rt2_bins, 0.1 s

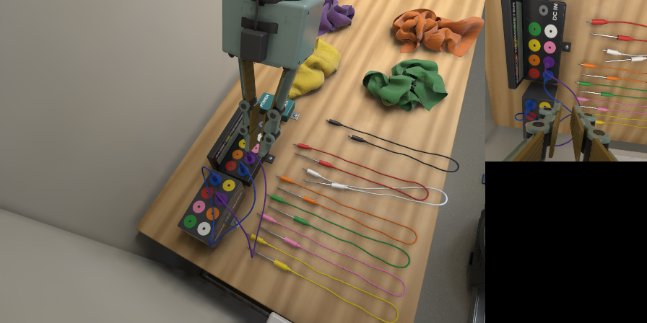R 984 391 191, 0 39 -92, -100 0 0, 17. Base. Camera 825 620 615, 34 -36 -87, -87 -47 -14

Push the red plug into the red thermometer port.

0 128 128 128 128 128 128 231 128 117 128
